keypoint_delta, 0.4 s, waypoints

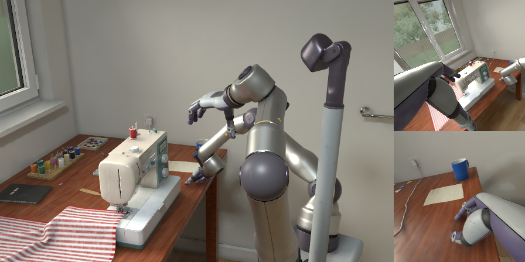R -43 916 1782, -69 69 22, 43 15 89, 11, tips 16 28 137, 24 73 138, 5 36 99, -11 31 88. L 48 421 1177, -5 93 37, 79 26 -56, 106, tips 17 12 136, 28 -115 137, 5 -116 138, -18 -116 134. Camera 928, 0 35 94, 100 1 0

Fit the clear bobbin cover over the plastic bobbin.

R500501500504501509496498491t500506500i499494500m500500500r500500500 L500500500
